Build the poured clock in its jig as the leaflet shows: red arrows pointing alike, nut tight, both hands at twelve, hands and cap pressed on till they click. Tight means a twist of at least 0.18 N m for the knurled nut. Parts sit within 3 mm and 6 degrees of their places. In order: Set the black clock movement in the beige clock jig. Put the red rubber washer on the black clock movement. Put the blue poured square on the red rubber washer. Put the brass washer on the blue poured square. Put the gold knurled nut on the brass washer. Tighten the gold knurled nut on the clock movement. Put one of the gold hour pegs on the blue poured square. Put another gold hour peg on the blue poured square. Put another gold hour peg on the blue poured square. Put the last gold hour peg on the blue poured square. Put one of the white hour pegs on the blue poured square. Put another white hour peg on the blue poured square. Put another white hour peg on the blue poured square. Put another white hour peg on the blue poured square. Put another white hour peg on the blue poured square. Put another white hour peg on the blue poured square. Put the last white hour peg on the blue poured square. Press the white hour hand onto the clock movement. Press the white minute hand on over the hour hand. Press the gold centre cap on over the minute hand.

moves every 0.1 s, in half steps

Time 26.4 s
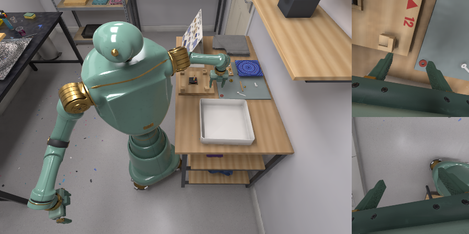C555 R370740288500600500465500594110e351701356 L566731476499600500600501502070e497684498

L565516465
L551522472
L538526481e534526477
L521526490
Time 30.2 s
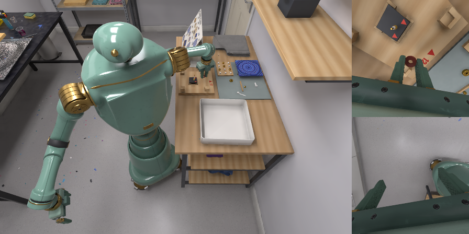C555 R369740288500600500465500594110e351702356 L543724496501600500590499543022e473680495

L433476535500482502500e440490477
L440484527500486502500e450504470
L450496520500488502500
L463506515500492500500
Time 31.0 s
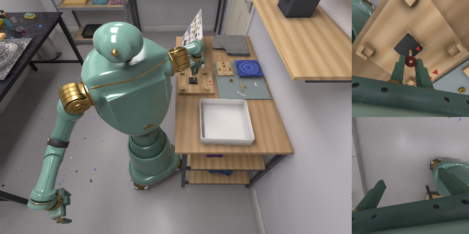C555 R370741288500600500465500594110e351702356 L529725501500600500585500552022e460681486

hold
hold
L500502500
L502506500
L502508500
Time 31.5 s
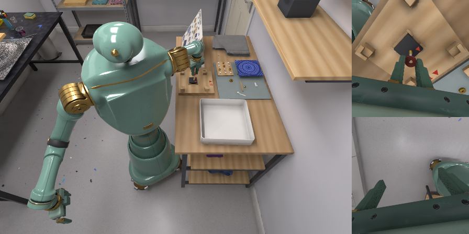C555 R369741288500600500465500594110e351702356 L530725501500600500585500552022e460682486

L502508500
L500508500
L500510500
L500512500
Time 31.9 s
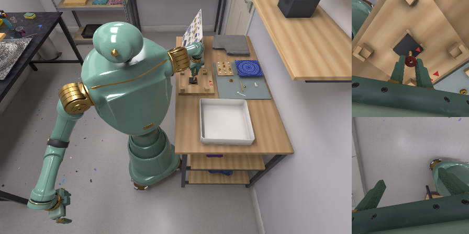C555 R369741288500600500465500594110e351702356 L530727501500600500585500552022e460683485

L500512500e503516488
L500510500
L500510502
L500512502
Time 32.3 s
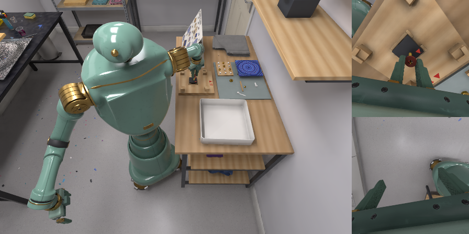C555 R369741288500600500465500594110e351702356 L530730502500600500585500552022e461686483

L500512500
L500512500
L500510500
L500510500e498500500
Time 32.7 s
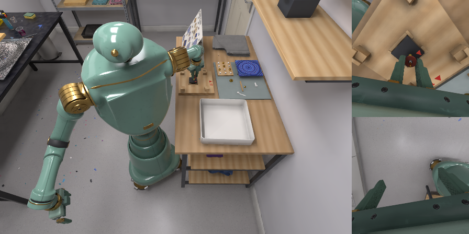C555 R370741288500600500465500594110e351702356 L530732501500600500585500552022e461688481

L500512500
L500512500
L500510500e498500498
L500510500e496492504
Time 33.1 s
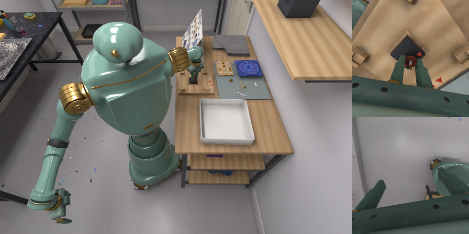C555 R369741288500600500465500594110e351702356 L530735501500600500585500552022e461688481

L500498500e500502498
hold
hold
hold
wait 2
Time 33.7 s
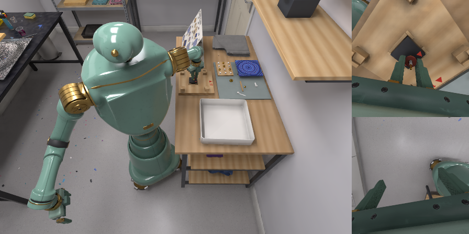C555 R369741288500600500465500594110e351702356 L530734501500600500585500552022e461688481

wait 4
L500502500
L500506500e498496502
L500508500e496492506
L500508502e496492506
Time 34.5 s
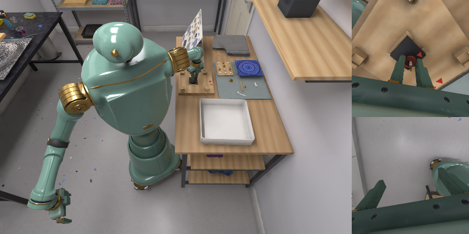C555 R370741288500600500465500594110e351702356 L530735501500600500585500552022e461687482

L500510500e498496502
L500510500
L500508500
L500508500e498498502
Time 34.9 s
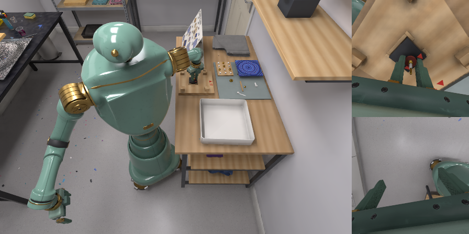C555 R370741288500600500465500594110e351702356 L530737501500600500585500552022e461687481

L500510500e498496504
L500510500
L500500500
hold
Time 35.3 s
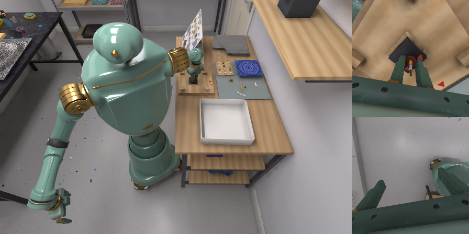C555 R370741288500600500465500594110e351702356 L530738501500600500585500552022e460686482

hold
R500500500
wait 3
L500502500
L500506500
L500508500
hold
L500500500
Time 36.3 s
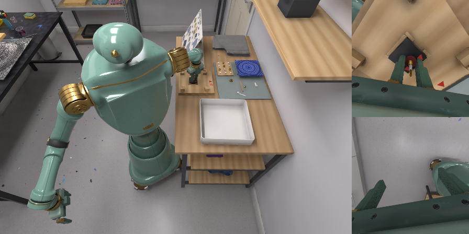C555 R369741288500600500465500594110e351702356 L530738501500600500585500552022e460686482

hold
hold
hold
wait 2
L500500500500500500512
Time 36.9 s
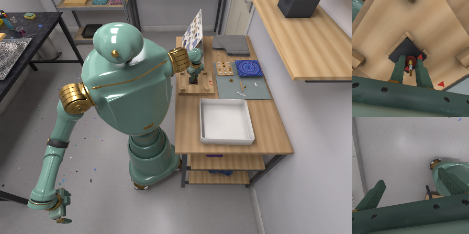C555 R370741288500600500465500594110e351702356 L530738501500600500585500552022e460686482

hold
hold
hold
L500490500
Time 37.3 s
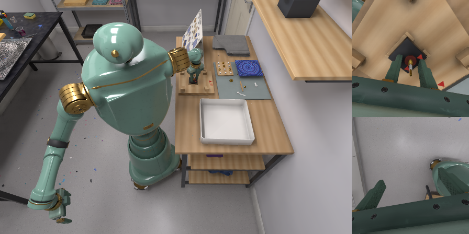C555 R370741288500600500465500594110e351702356 L530738501500600500585500552034e460686482

L500472500
L504446500
L508426499500502498500e501460532
L540432501501506490500e524490524
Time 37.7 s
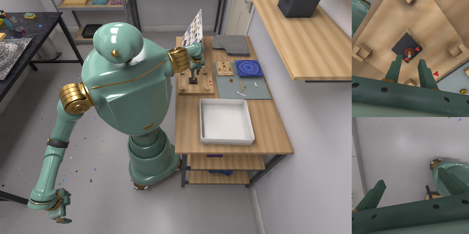C555 R369741288500600500465500594110e351702356 L531726501502600501586498552034e460680487

L592460506500512478500e559530517
L632486511501520468500e582556507
L643500518503524460500e587568489
L644504526506526454500e584570475
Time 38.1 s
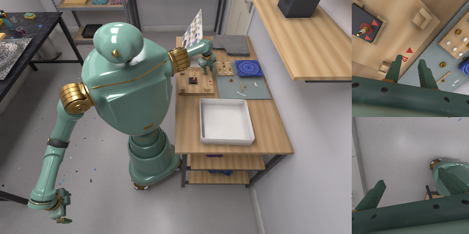C555 R370741288500600500465500594110e351702356 L554723504522598500589480541034e475689489

L638506536508526452500e583568465
L634508549512526451500e586562459
L629510561516524451500e583548463
L621508568518522451500e581532471
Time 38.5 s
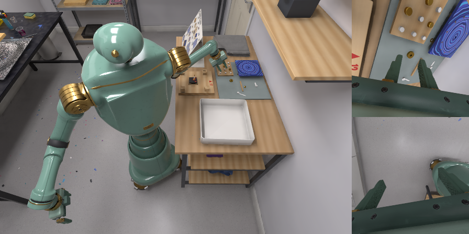C555 R370741288500600500465500594110e351702356 L586725515556583499581445519034e493700483

L606508571518518455500e576516482
L592508570515514463500e571504494
L577508563515510469500e566496502
L566506554512508475500e560488505
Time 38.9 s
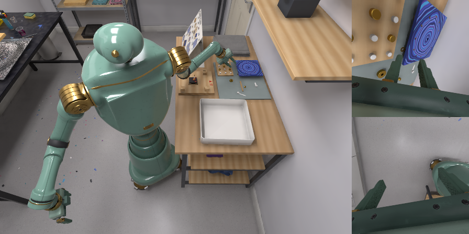C555 R370741288500600500465500594110e351702356 L604727529575566499566425505034e508701482

L554506545510506481500e554484506
L543506534507504487500
L532504525505502492500
L521502516504500494500
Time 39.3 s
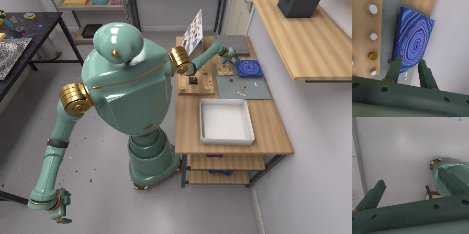C555 R370741288500600500465500594110e351702356 L613728536580559499559420500034e518697484

hold
L502502502
hold
hold
L500502500500500500496
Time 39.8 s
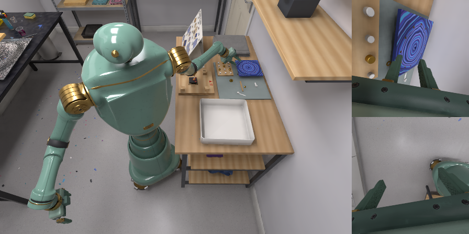C555 R370741288500600500465500594110e351702356 L614728536581559500559419500034e519697484

L500506500
L502510498500498500500
L502512498
L500512498500498500500
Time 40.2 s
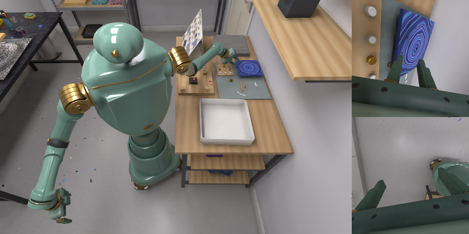C555 R370741288500600500465500594110e351702356 L614730536581559500559419500030e520697484

L500510500
L502510500500498500500
L504510498
L502512498500498500500
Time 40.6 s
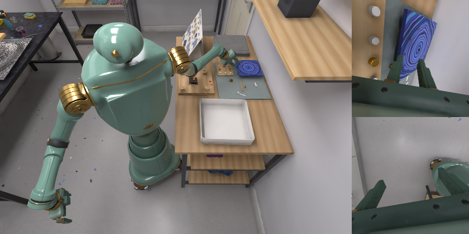C555 R370741288500600500465500594110e351702356 L614732536581559501559419501030e520698483

L502512500
L500510500500498500500
L502510500
L502512498500498500500
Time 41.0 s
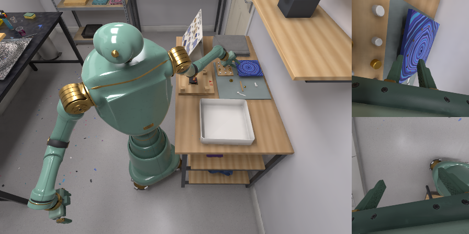C555 R370741288500600500465500594110e351702356 L615735535581559502559419501030e521698482

L502510498
L502510498
L504510500
L506510500
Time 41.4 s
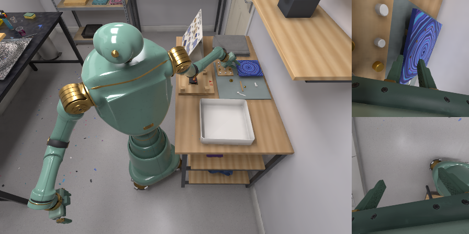C555 R370741288500600500465500594110e351702356 L615737535581559503559419502030e522698482

L506508499
L508508499
L508506501
L510506501
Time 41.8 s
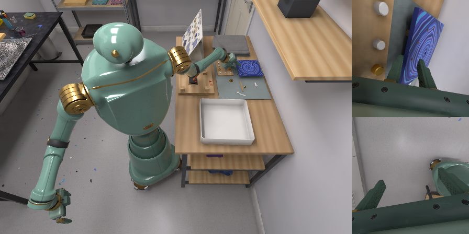C555 R370741288500600500465500594110e351702356 L617739535581559503559419502030e523697481

L510506501
L510506501
L510504501
L508504501
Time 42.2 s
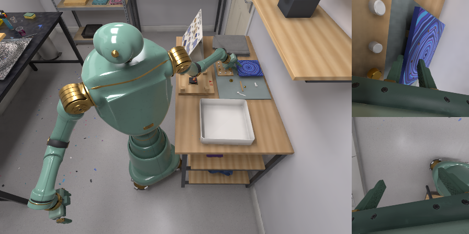C555 R370741288500600500465500594110e351702356 L619740535581559503559419502030e526696482

L506504500
hold
hold
L500498500
L500498500500500500470
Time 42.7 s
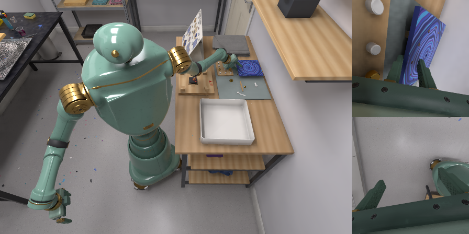C555 R370741288500600500465500594110e351702356 L620741535581559503559419502030e527696482

L500490500500500498500
L498480500501500492500
L496476500499500486500
L496474500500500482500
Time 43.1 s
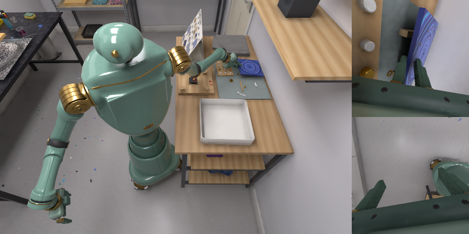C555 R370741288500600500465500594110e351702356 L620737535585553503553415502016e525697481

L496472500502500474500
L496468500502500470500
L496466500502500474500
L498462500501502482500e501508488
